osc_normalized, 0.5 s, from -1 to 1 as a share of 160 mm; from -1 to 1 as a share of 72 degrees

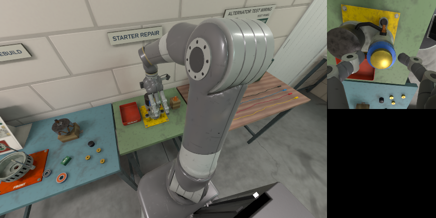R 499 -61 181, 0 0 -100, -100 4 0, 66, tips 0 -46 175, 30 124 157, 0 44 178, -30 122 159. Camera 9 122 721, 58 -29 -76, -45 -89 0

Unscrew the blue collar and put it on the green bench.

[0.000, 0.000, 0.000, 0.000, 0.000, 0.000, 0.48, 0.000, 0.044, 0.000, 0.000, 0.009, -0.004, 0.000, -0.043, 0.001, 0.000, -0.007, 0.006]
